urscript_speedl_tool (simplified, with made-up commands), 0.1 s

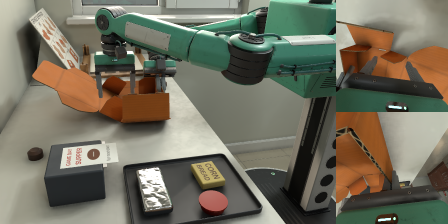R -14 369 902, 11 77 -63, 98 2 19, 2. L -148 320 795, 0 100 0, -98 0 -19, 84. Base. Camera 421, 1 43 90, 100 -2 0

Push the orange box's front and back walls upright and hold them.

right: speedl(in_tool([0.000, -0.004, 0.001, 0.00, 0.00, 0.00]), a=5)
right: rq_move(255)
left: speedl(in_tool([-0.001, -0.009, 0.059, 0.03, -0.05, 0.00]), a=5)
left: rq_move(61)
set_base([0.000, 0.000, 0.00])
